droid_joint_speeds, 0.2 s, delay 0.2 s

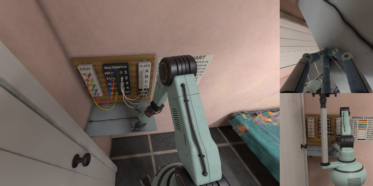R joints 15 38 122 67 49 16, 377 68 860, 3 69 -72, -3 -72 -69, 6, tips 0 -8 147, 10 6 146, -12 7 147. Torso joints 288. Base. Head -25 43. Camera 47 175 1544, 66 -31 -69, -42 -91 0

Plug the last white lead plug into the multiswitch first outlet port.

[0.00, 0.00, 0.00, 0.00, 0.00, 0.00, 1.00, 0.000, -0.018, 0.018, 0.041, 0.019, 0.024, -0.044, 0.027, 0.024, 0.000, 0.000, 0.000, 0.00, 0.00, 0.00]
